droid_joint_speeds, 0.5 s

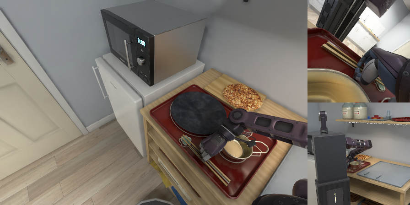R joints 48 77 -82 102 131 -69 -111, 280 -250 830, -13 25 -96, -38 88 28, 0, tips 14 30 90, 16 45 91, 5 37 53, -9 36 47, -18 35 43. Torso joints 664. Base. Head -10 48. Camera 127 -17 1383, 65 -11 -75, -17 -98 0

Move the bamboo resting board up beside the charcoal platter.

[0.00, 0.00, 0.00, 0.00, 0.00, 0.00, 0.00, 0.94, 0.000, -0.008, 0.001, -0.002, 0.016, 0.001, 0.000, -0.002, 0.010, 0.000, -0.002, 0.007, -0.001, -0.002, 0.004, 0.000, 0.000, 0.000, 0.000, 0.00, 0.00]
